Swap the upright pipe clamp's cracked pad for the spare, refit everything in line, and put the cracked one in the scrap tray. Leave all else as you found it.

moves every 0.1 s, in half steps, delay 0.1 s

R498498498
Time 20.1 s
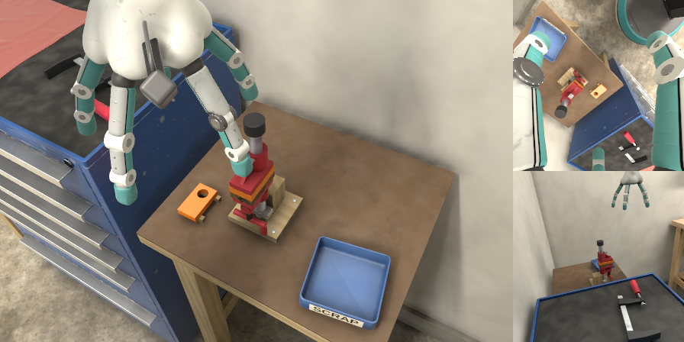C550 R479575329500600500421500562158t500410647i585472647m553573647r447573647l415472647e413461270

B502505495
B509516484
B517530470
B523540460
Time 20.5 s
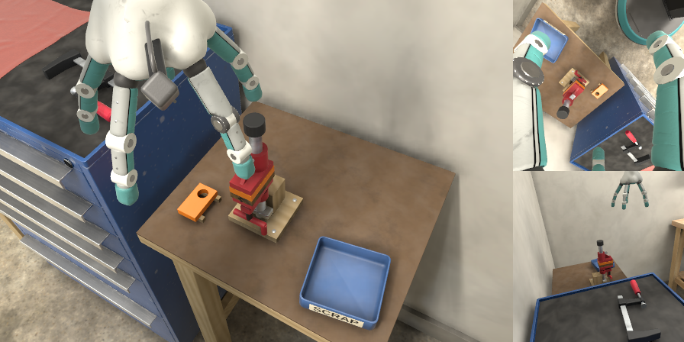C550 R480575329500600500424500564158t500410647i585472647m553573647r447573647l415472647e413461272

B524543458
R500500502 B521538462
B515527472
B507512487
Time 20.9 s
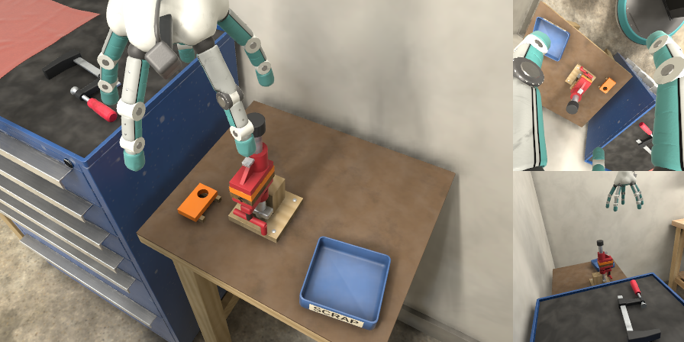C550 R482575338500600499432501573158t500410647i585472647m553573647r447573647l415472647e409461287

hold
hold
hold
hold
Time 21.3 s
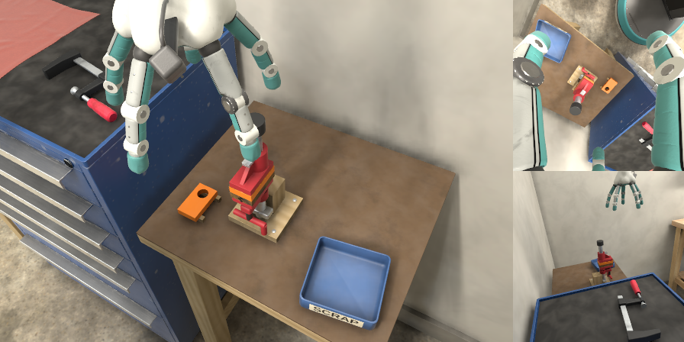C550 R483575336500600500433500574158t500410647i585472647m553573647r447573647l415472647e409461289

hold
hold
hold
hold
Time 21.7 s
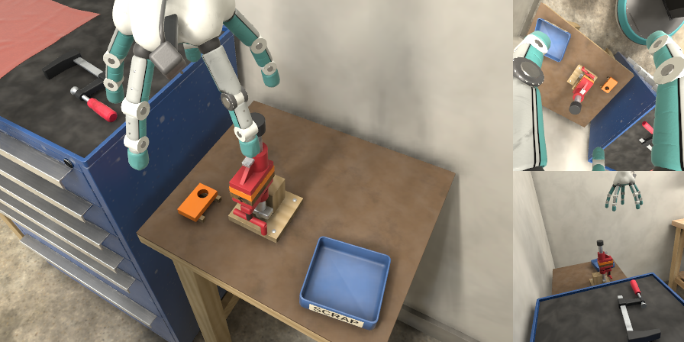C550 R483575338500600500433500574158t500410647i585472647m553573647r447573647l415472647e409461290

R498500496
R500508498e500510500
R500522498e500524500
R498534498e500536500
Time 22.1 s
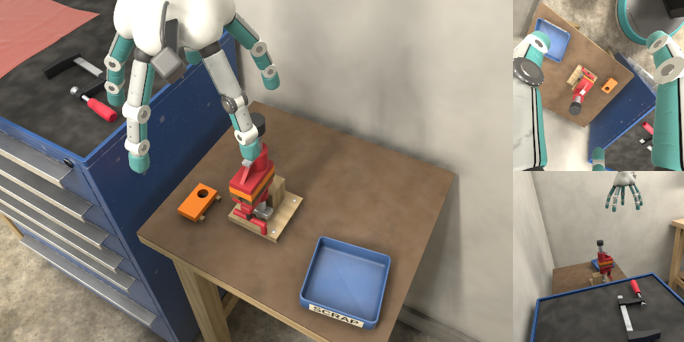C550 R483577338500600500433500574158t500410647i585472647m553573647r447573647l415472647e409462290

R498542498e502540500
R498548496e504542502
R500544496e502542502
R500542498e502542500
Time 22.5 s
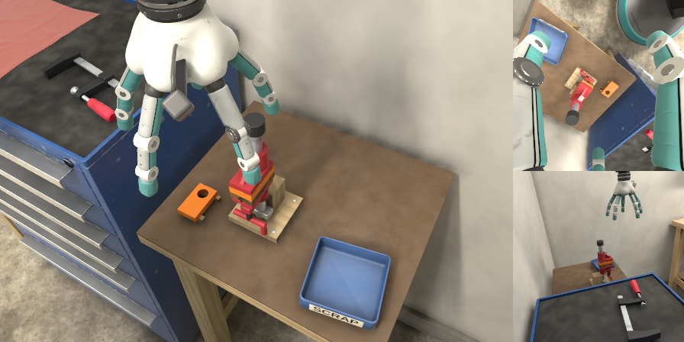C550 R483587338500600500433500574158t500410647i585472647m553573647r447573647l415472647e409470290

R498540498e500542500
R498540498e500542500
R498540496e500542500
R500540496e500542500
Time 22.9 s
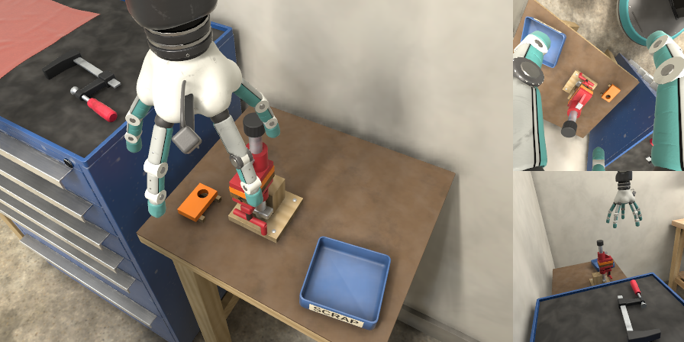C550 R483596338500600500433500574158t500410647i585472647m553573647r447573647l415472647e410480290

R500538498e500542500
R498536498e498540500
R498538498e500540500
R498538498e500540500
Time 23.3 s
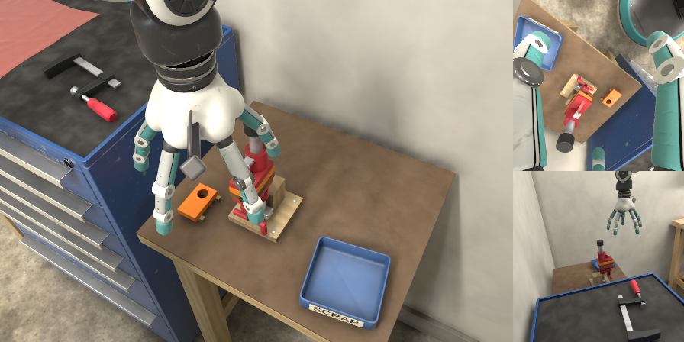C550 R483605338500600500433500574158t500410647i585472647m553573647r447573647l415472647e410489290

R500538498e500540500
R500536498e500540500
R500532496e496540498
R498520496e494534496
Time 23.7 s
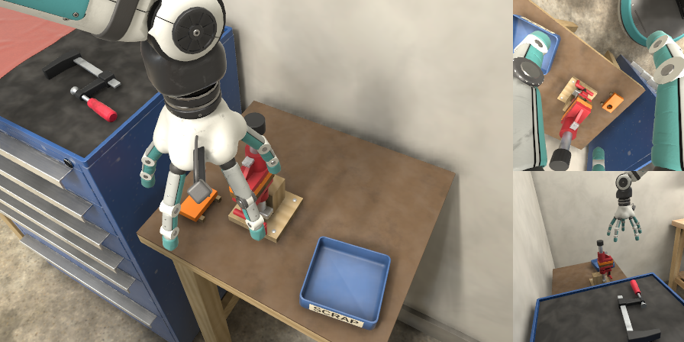C550 R483614338500600500433500574158t500410647i585472647m553573647r447573647l415472647e410498290

R498508498
hold
hold
hold
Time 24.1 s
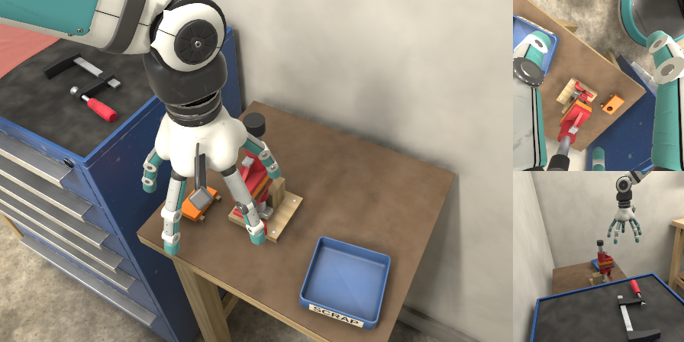C550 R483616338500600500433500574158t500410647i585472647m553573647r447573647l415472647e409502290

hold
E501500
E517497
E545491
E573485
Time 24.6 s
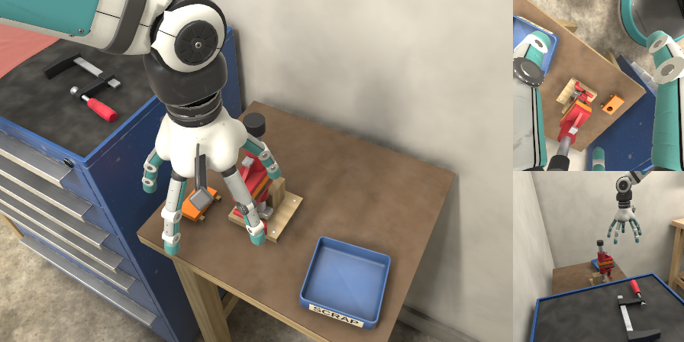C550 R483616338500600500433500574158t500410647i585472647m553573647r447573647l415472647e409502290

E587483
E578485
E550490
hold
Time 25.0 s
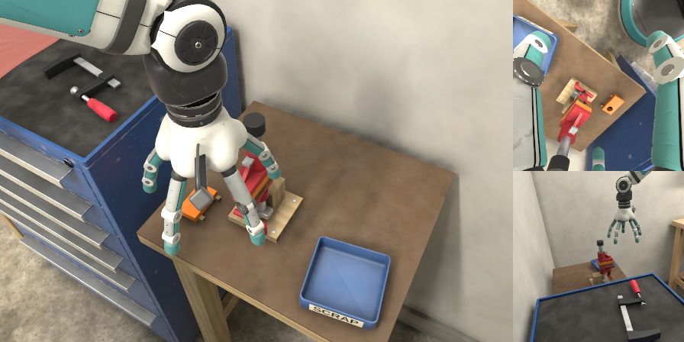C550 R483616338500600500433500574158t500410647i585472647m553573647r447573647l415472647e409502290

hold
hold
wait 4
Ri505498498l495498498
Ri514496493l486496493
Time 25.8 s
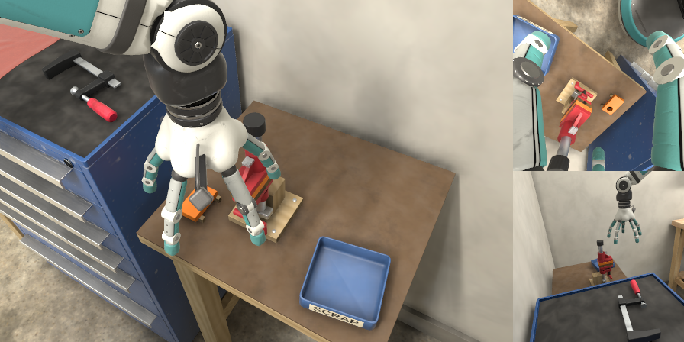C550 R483616338500600500433500574158t500410647i586472647m553573647r447573647l414472647e409502290

Ri518494490l482494490
Ri520494486l480494486
Ri516495488l484495488
hold
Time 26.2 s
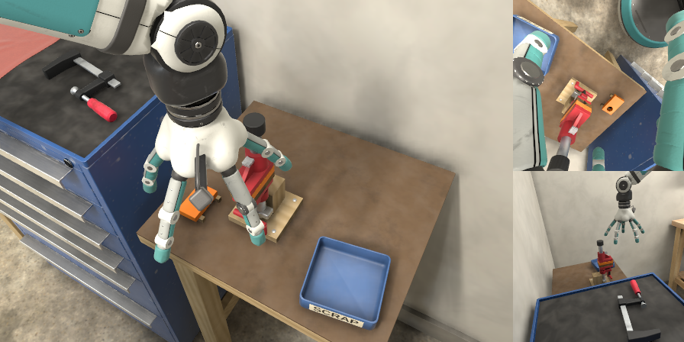C550 R483616338500600500433500574158t500410647i605466636m553573647r447573647l395466636e409502290

hold
hold
R499490497500524500500t500502500m499498500r501498500
R500482500500548500500t500505500m497496500r503496500
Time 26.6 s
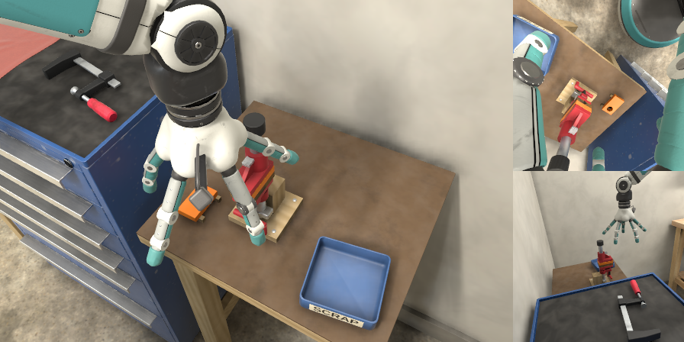C550 R483616338500600500434500575158t500410647i613464629m553573647r447573647l387464629e409502290

R501480503500564500500t500509500m495493500r505493500
R502482505500574500500t500510500m494492500r506492500
R504484511500578500500t500510500m494491500r506491500
R505486516500576500500t500508500m494491500r506491500
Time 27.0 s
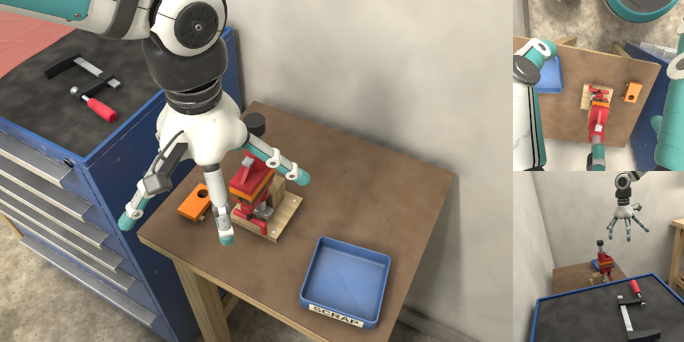C550 R483612339500600500479500598143t500421647i613464629m547564647r453564647l387464629e408502290

R506490519500576500500t500506500m494491500r506491500
R507492521500576500500t500505500m493491500r507491500
R507494521501576498500t500505500m493491500r507491500
R507494521501576498500t500507500m493491500r507491500
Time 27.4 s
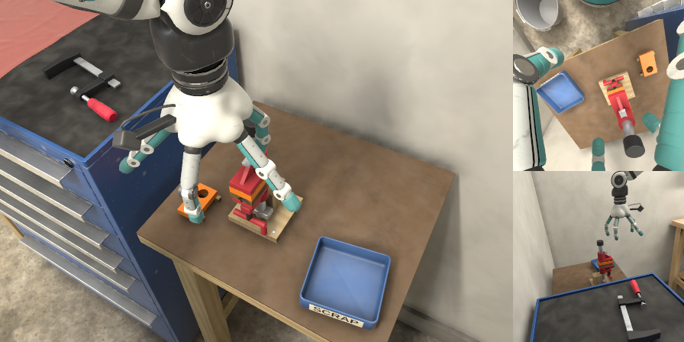C550 R485610344500600499536501593120t500429647i613464629m539554647r461554647l387464629e410502292

R507494521502576501500t500508500m493491500r507491500
R507494521502576501500t500508500m493491500r507491500
R507494521500576500500t500508500m493491500r507491500
R507492521500576500500t500508500m493491500r507491500
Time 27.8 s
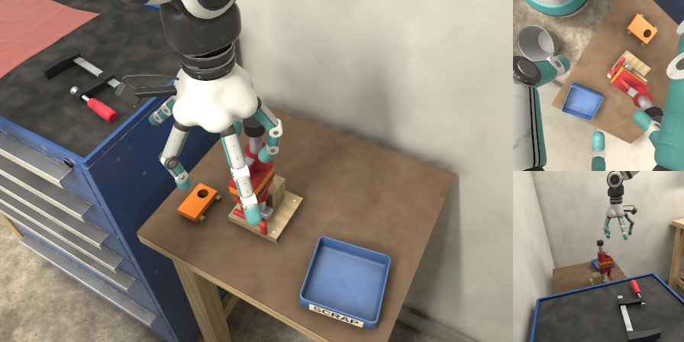C550 R487609349500600500581500558096t500438647i613464629m531543647r469543647l387464629e412503294

R507494521501576498500t500508500m493490500r507490500
R507494521501576498500t500509500m494491500r506491500
R507494521500578500500t500510500m497495500r503495500
R509494522502578501500t500511500m498497500r502497500
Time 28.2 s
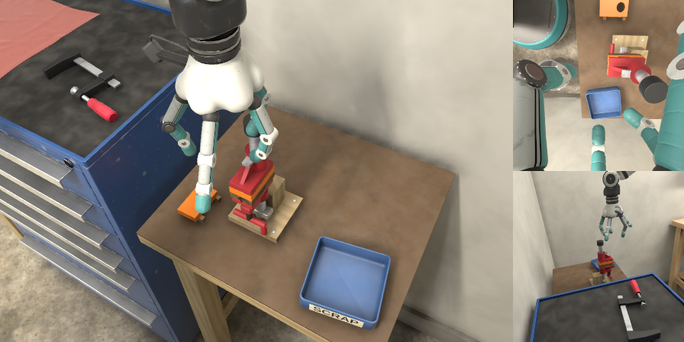C550 R488608355500600499600500504072t500448647i613464629m524533647r476533647l387464629e414505297

R509494522502576501500t500511500
R506492523500576500500t500504499m497496499r503496499
R506494523500576500500t500511496i498501502m493490496r507490496l502501502
R507494521501576498500t500503500i500500499m500500499r500500499l500500499
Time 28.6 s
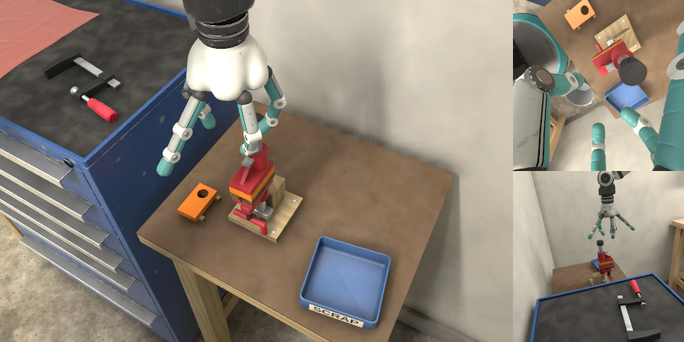C550 R490607360500600499585500448060t500459647i613464629m522530647r478530647l387464629e417507300

R507492521501576498500t500505499i499500500m499498499r501498499l501500500
R507494521500576500500t500499502i501499499m504505502r497505502l499499499
R507494521500576500500t500499501
R507494521500576500500m502503501r498503501
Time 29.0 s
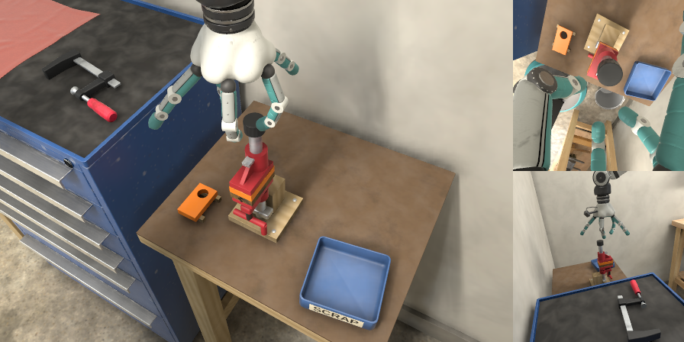C550 R492606366500600499543500410055t500464646i613463629m521528646r479528646l387463629e419508303

R507492521501576498500
R509492522501576498500
R507494521502576501500
R507494521502574501500
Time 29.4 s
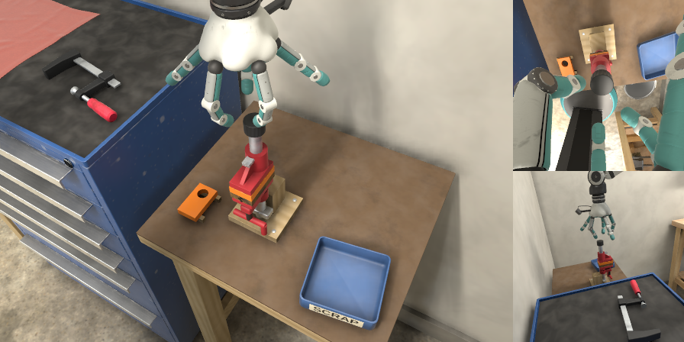C550 R494605371500600499487499401059t500463647i613463629m522530646r478530646l387463629e421511306

R507494517500564500500
R504496513500550500500
R502496505501528498500
hold
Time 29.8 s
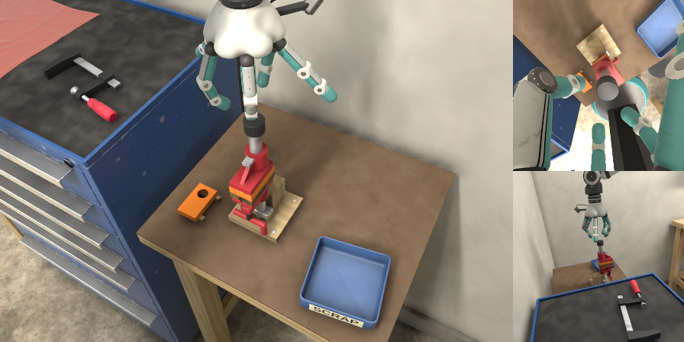C550 R495604375500600500446500416059t500463647i613463629m522530646r478530646l387463629e423513309

R499498497500500500500
hold
hold
hold
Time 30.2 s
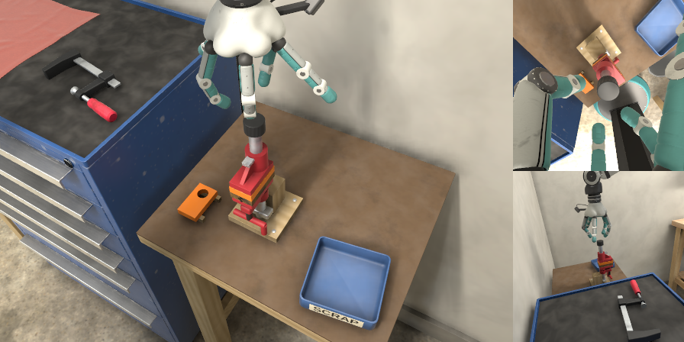C550 R495604375500600500445500417059t500463647i613463629m522530646r478530646l387463629e423513309

hold
R498496495
R499496493
hold
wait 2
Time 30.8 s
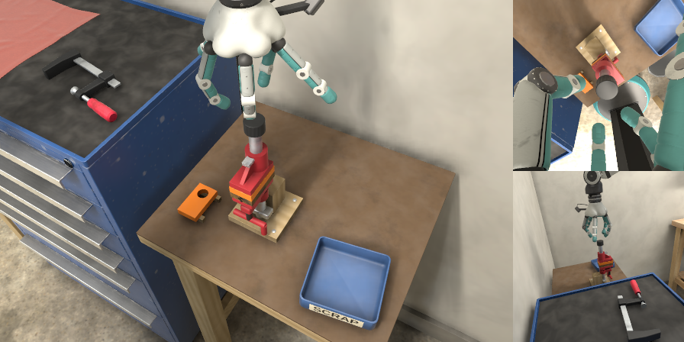C550 R495604375500600500445500416059t500463647i613463629m522530646r478530646l387463629e423512309

R502516492500502500500t500504500m498498500r502497500
R504532484t500505500m497496500r503496500
R504540482500504500500
R504538487t500503499m498498499r502498499
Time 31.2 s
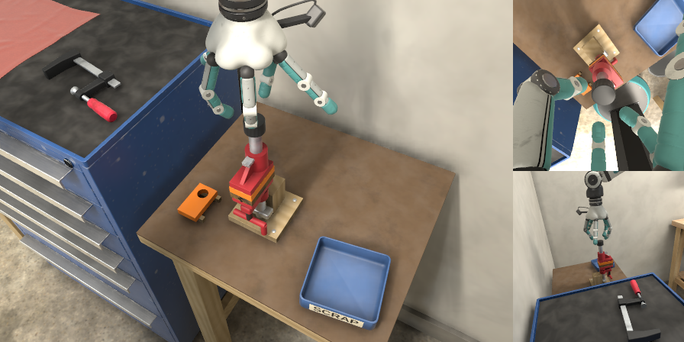C550 R496608373500600500444500417052t500466647i613463629m520528647r480528647l387463629e423513309

R503532490t500509496i498501502m495494497r505493497l502501502
R501526494t500502500i500501500m499499500r501499500l500501500
R500512496t500504499i499501501m498497499r502497499l501501501
Rt500495502i501500499m502502502r498503502l499500499
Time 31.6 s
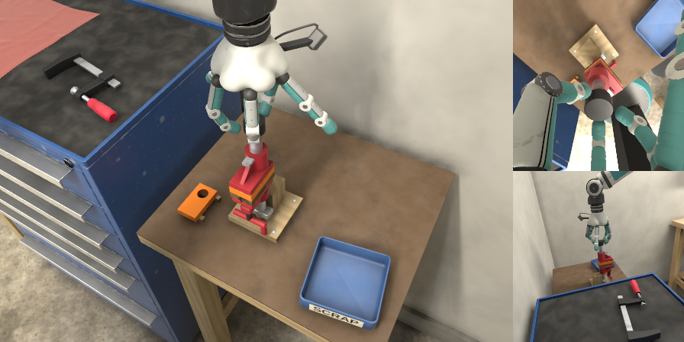C550 R496615372500600500443500418043t500471645i611464630m518525645r483524645l389464630e425514309

R499498497r498502501
hold
hold
hold
Rt500503500m498497500r502498500
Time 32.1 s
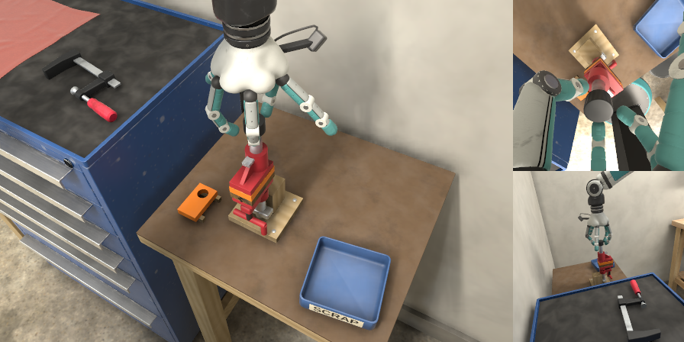C550 R496615372500600500443500418048t500468646i612464630m519526647r481526646l388464630e425514309

Rt500504500m497496500r503497500
Rt500504500m497496500r503496500
Rt500504500m497496500r503496500
Rt500504500m497496500r502496500
Rt500504500m497496500r503496500
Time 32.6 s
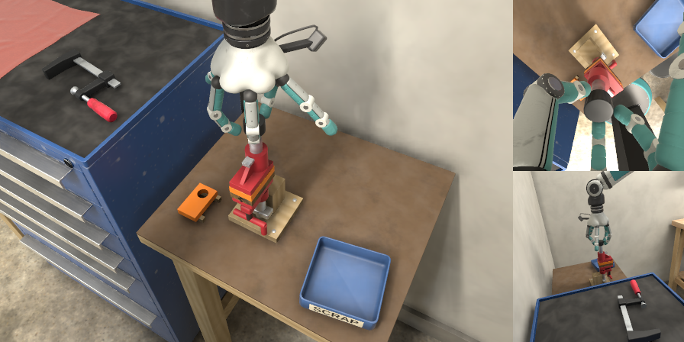C550 R496615372500600500443500418039t500472646i612464630m516522647r484522646l388464630e425514309

Rt500504500m497495500r503496500
Rt500504500m497495500r503496500
Rt500499500m499499499r503496500
Rt500510495i498500501m494492495r505493496l502500501
